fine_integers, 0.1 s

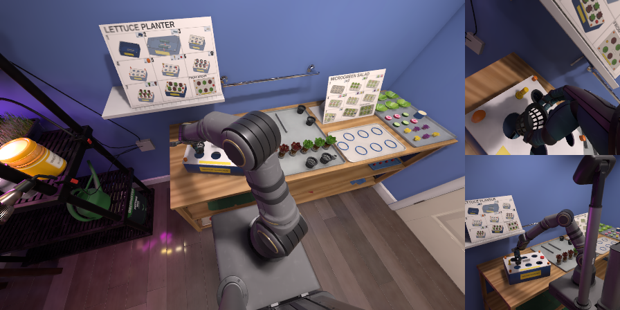R 508 197 933, -1 0 -100, 98 -20 -1, 51, tips 13 7 105, 20 71 106, 5 71 105. Base. Head -13 55. Camera 10 143 1516, 56 -13 -82, -23 -97 0
50798,19671,93331,-24300,-19890,104,5077,1326,747,10464,2017,7057,10572,542,7112,10515,0,0,0,-2312,9560

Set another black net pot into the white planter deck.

50853,20478,91279,-24004,-20178,4,3621,1225,1747,10364,1976,6814,10569,542,6487,10439,1,1,0,-2308,9558
